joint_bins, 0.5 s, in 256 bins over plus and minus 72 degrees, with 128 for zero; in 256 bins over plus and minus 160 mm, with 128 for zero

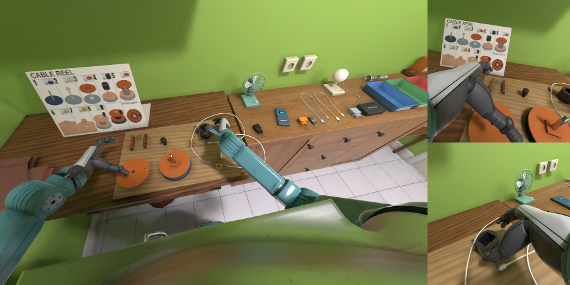R joints 16 12 -35 100 -21 -56 107, 545 -85 903, 53 55 -64, 71 -70 0, 76, tips 15 1 125, 24 93 125, 6 93 125. L joints -13 46 0 126 37 -39 69, 434 258 962, 32 -68 -66, -91 -41 -2, 96, tips 15 36 107, 22 -129 107, 4 -130 109. Torso joints 369. Base. Camera 118 -14 1414, 55 -11 -83, -20 -98 0

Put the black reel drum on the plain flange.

128 128 128 128 128 128 128 200 128 128 128 128 128 128 128 128 128 126 127 130 127 129 129 130 255 128 128 128 128 128 128 128 128 128 128 128 128 128
